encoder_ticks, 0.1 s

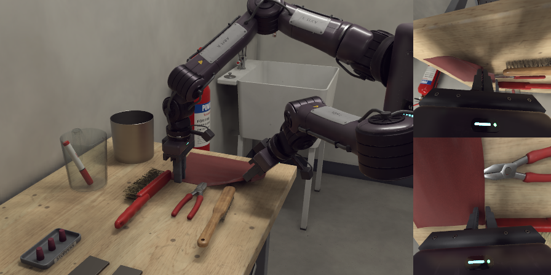R joints -59 129 23 84 -52 21 162, 496 -462 13, -1 -4 -100, 69 73 -4, 15. L joints 79 -18 -100 83 -45 -32 117, 347 -331 49, 30 -58 -76, 88 48 -3, 2. Torso joints 767. Camera 860 586 582, -36 -85 -38, -92 39 1
1379,3516,2311,2999,1457,2292,3893,15,2945,1844,909,2994,1536,1684,3377,2,767

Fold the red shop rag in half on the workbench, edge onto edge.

1375,3517,2312,2997,1460,2291,3894,0,2945,1844,909,2994,1536,1685,3377,0,767
